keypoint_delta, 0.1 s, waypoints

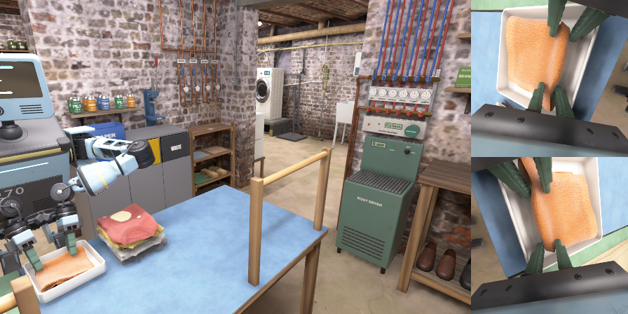R -637 621 723, 43 88 -21, 66 -47 -59, 23. L -569 621 798, 24 87 -42, -66 47 59, 22. Base. Camera 1478, 0 32 95, 100 -1 0

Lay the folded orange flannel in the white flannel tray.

R500500500503498497497502502 L500500500498502501504497496 B501501500
